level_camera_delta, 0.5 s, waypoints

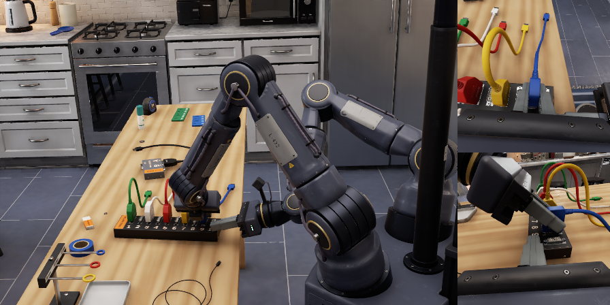R -67 760 1382, -95 27 14, 14 0 99, 0. L -97 744 1428, 11 70 71, 99 0 -15, 14. Base. Camera 803, -2 37 93, 100 4 0

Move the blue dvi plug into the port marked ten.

R503511500500499495500 L500487501501498500486 B500500500
